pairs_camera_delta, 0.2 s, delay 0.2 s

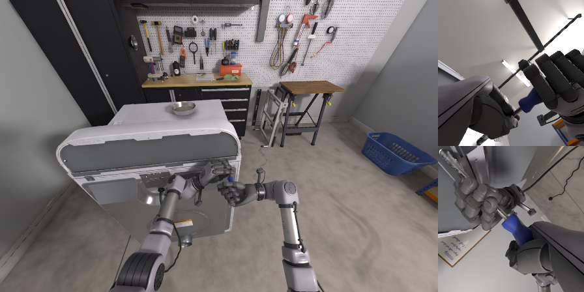R 11 138 513, -67 -42 -61, -73 52 45, 0, tips 29 74 99, 23 54 71, 5 37 68, -11 33 59, -27 36 55. L 51 111 620, 98 -10 16, -3 77 64, 0, tips 14 -45 123, 21 -51 126, 5 -46 124, -11 -51 121, -29 -54 109. Base. Head 0 40. Camera 1385, 0 -77 -64

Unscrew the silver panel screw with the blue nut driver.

R: position x=-11 y=+12 z=+8 rotation rx=+3.7 ry=+10.9 rz=-12.0 thumb thumb_x=+1 thumb_y=+16 thumb_z=-18 index index_x=+0 index_y=+2 index_z=-2 middle middle_x=+0 middle_y=+6 middle_z=-1 ring ring_x=+0 ring_y=+4 ring_z=-4 little little_x=+0 little_y=+0 little_z=+0 | L: position x=-7 y=-3 z=+1 rotation rx=+0.0 ry=-0.2 rz=-0.1 grip=+1 thumb thumb_x=+7 thumb_y=-40 thumb_z=-25 index index_x=-2 index_y=+27 index_z=-14 middle middle_x=+0 middle_y=+8 middle_z=-6 ring ring_x=+0 ring_y=+5 ring_z=-2 little little_x=-1 little_y=+0 little_z=+0 | base forward=+0 left=+0 turn_left=+0.0
